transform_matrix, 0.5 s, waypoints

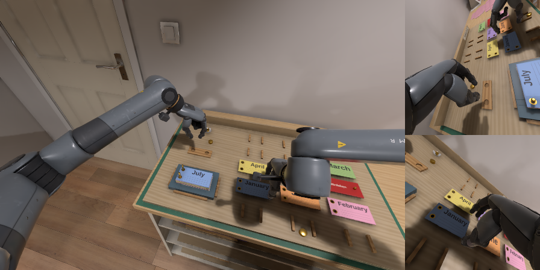R 429 -207 77, -1 1 -100, 96 -27 -1, 64, tips 17 7 124, 27 87 125, 6 87 125, -13 40 67. L 603 43 122, 0 0 -100, -28 96 0, 7, tips 17 -29 123, 25 -63 125, 6 -44 75, -13 -40 67. Base. Camera 133 3 559, 73 2 -68, 3 -100 0
right matrix: 0.269 0.963 -0.006 0.429 0.963 -0.269 0.009 -0.207 0.007 -0.008 -1.000 0.077; gripper: 0.064; thumb: 0.017 0.007 0.124; index: 0.027 0.087 0.125; middle: 0.006 0.087 0.125; ring: -0.013 0.040 0.067
left matrix: -0.961 -0.276 -0.003 0.603 -0.276 0.961 -0.002 0.043 0.003 -0.001 -1.000 0.122; gripper: 0.007; thumb: 0.017 -0.029 0.123; index: 0.025 -0.063 0.125; middle: 0.006 -0.044 0.075; ring: -0.013 -0.040 0.067
base: 0.000 0.000 0.000

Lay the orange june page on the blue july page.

right matrix: 0.229 0.974 -0.005 0.415 0.974 -0.228 0.003 -0.307 0.002 -0.005 -1.000 0.065; thumb: 0.017 0.006 0.124; middle: 0.006 0.088 0.124; ring: -0.013 0.040 0.068
left matrix: -0.961 -0.276 -0.002 0.602 -0.276 0.961 -0.001 0.043 0.003 -0.001 -1.000 0.122; gripper: 0.008; middle: 0.006 -0.044 0.074; ring: -0.013 -0.040 0.066
